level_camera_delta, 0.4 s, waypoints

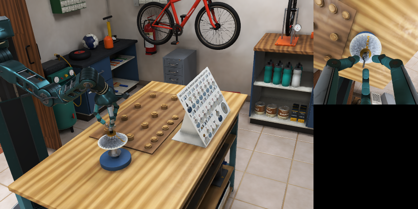R -253 628 1126, 0 100 0, -56 0 -83, 36, tips 0 -26 152, 23 13 153, -23 13 153. Base. Camera 849, -3 45 89, 100 7 0

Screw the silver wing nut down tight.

R500518500501475501502i501500500m500499499
